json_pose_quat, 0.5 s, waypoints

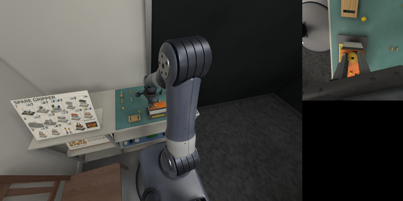R 436 50 132, 0 0 -100, 93 36 0, 24. Base. Head -13 52. Camera 14 151 732, 60 -15 -79, -23 -97 1
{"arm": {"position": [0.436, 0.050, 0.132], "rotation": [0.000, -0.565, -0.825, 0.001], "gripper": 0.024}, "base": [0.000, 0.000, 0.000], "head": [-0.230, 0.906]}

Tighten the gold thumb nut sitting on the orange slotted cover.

{"arm": {"position": [0.437, 0.050, 0.132], "rotation": [0.000, -0.928, -0.372, 0.002], "gripper": 0.000}}
